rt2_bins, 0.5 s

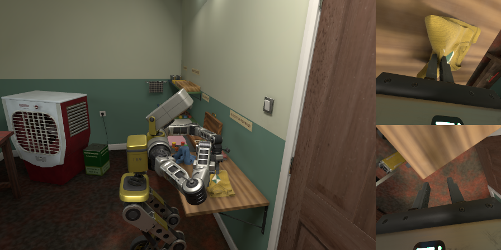R 268 -242 912, 1 0 -100, 94 -33 1, 38. L 421 -19 842, 0 -25 -97, 1 -97 25, 7. Base. Camera -30 -1246 1570, 19 93 -31, 98 -19 3

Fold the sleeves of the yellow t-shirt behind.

0 128 128 128 128 128 128 166 132 140 166 110 128 129 241 128 128 128
